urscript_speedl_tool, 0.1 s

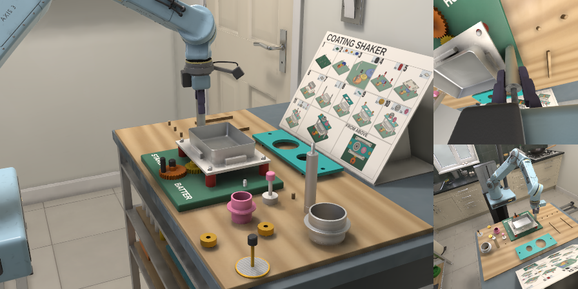R -46 373 1147, 1 100 0, -20 0 98, 20. Camera 1367, -1 38 93, 100 2 0

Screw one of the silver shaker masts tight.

speedl(in_tool([-0.006, -0.003, -0.003, 0.00, -0.04, 0.01]), a=5)
rq_move(136)
